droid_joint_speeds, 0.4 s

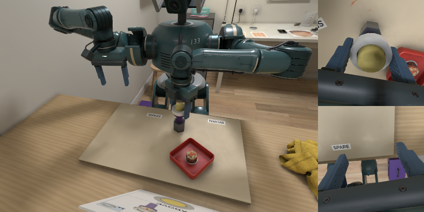R joints 143 56 -115 120 -56 94 -121, 338 -226 216, 0 0 -100, 0 -100 0, 80. L joints 101 20 -88 110 -78 92 -130, 358 16 111, 0 0 -100, 65 76 0, 58. Torso joints 252. Base. Camera 836 33 509, -77 -15 -61, -16 99 -5

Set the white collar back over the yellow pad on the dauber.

[0.00, 0.00, 0.00, 0.00, 0.00, 0.00, 0.00, 0.27, -0.02, 0.01, 0.02, 0.01, -0.01, 0.03, -0.32, 0.34, 0.000, 0.000, 0.000, 0.000]
